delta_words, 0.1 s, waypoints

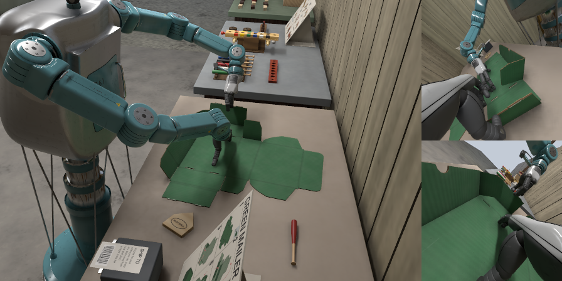R 57 780 1157, 3 100 2, 30 -3 95, 96, tips 14 -37 105, 21 129 107, 4 131 108. L 91 706 1363, -1 99 -12, 12 12 99, 28, tips 16 -17 106, 16 -77 107, 6 -43 74. Base. Camera 777, 1 53 85, 100 -3 0

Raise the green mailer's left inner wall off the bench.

R left 4 down 18 near 2 tipnear 1 tipleft 2t501507505i500500500m501491506 L right 2 down 3 tipaway 0 close 1t499501500i500500499m500500500 B500500500
